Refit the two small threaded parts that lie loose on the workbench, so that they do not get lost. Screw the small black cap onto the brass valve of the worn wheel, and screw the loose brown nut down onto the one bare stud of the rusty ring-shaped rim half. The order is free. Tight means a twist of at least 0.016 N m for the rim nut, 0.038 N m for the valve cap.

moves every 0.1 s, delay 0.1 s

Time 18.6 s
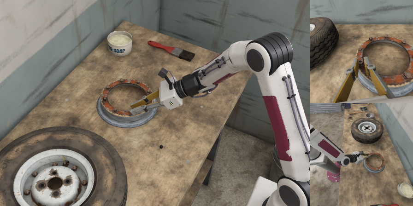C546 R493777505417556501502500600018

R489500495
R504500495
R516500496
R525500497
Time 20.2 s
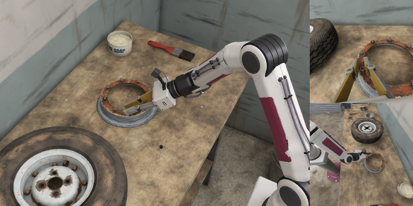C546 R490777505417556502502500600018

R527500498
R521500501
R511500504
R496500505
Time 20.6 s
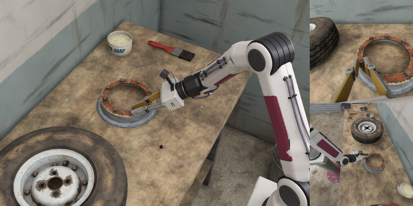C546 R498777505417556502502500600018

R483500504
R475500503
R473500502
R480500499
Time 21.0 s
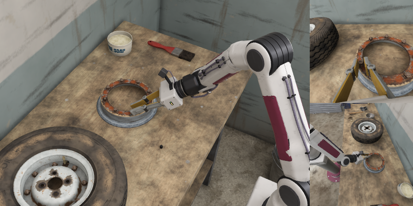C546 R493777506417556501502500600018

R490500496
R505500495
R516500496
R524500497
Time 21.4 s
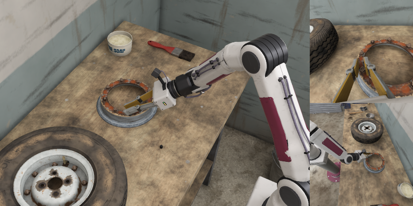C546 R490777505417556502502500600018

R526500498
R520500501
R510500504
R496500505
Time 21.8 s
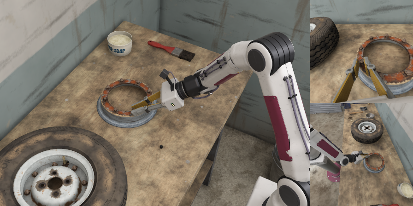C546 R497777505417556502502500600018

R485500504
R477500502
R475500502
R481500499
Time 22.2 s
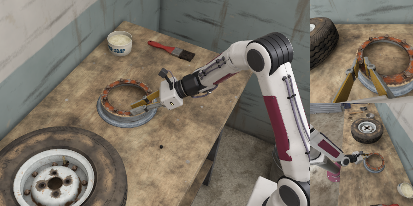C546 R492777506417556502502500600018

R490500496
R504500495
R516500496
R523500497
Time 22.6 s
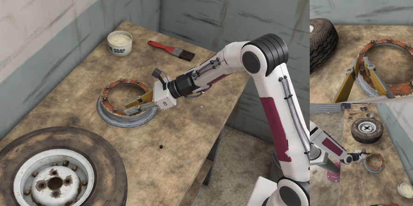C546 R490777504417556502502500600018

R525500498
R518500500
R509500501
R503500502
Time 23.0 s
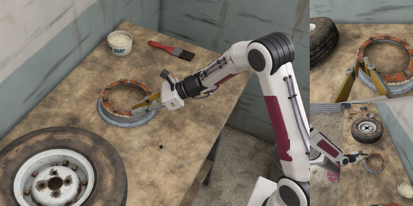C546 R497777504417556502502500600018

hold
hold
hold
R501500502
R500500503
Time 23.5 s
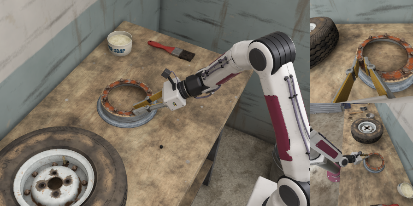C546 R498777505417556502502500600018

R493500503
R485500503
R477500503
R475500502
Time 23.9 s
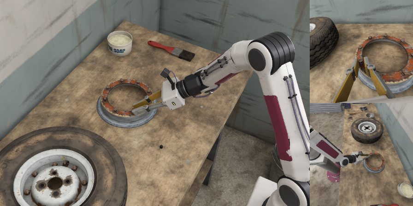C546 R495777505417556501502500600018

R481500499
R491500495
R505500494
R515500496
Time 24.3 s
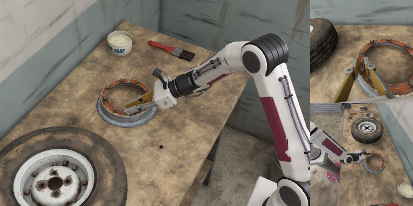C546 R490777505417556502502500600018

R522500498
R524500498
R519500501
R510500504
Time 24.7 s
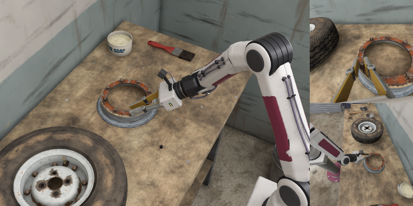C546 R496777504417556502502500600018

R496500505
R486500504
R479500502
R477500502
